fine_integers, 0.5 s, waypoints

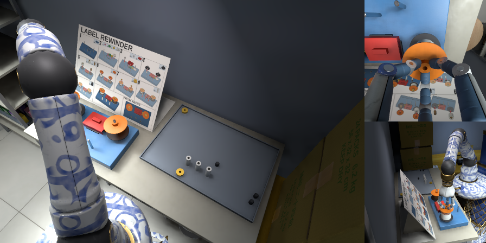R 518 281 137, 0 0 -100, 76 65 0, 15, tips 0 -16 146, 14 8 146, -13 7 146. Camera -12 -192 756, 61 5 -79, 12 -99 4
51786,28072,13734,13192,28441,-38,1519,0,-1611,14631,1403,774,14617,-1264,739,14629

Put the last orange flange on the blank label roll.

51789,28085,12984,13194,28439,-39,48,0,-143,13888,-420,-376,13515,445,-436,13528
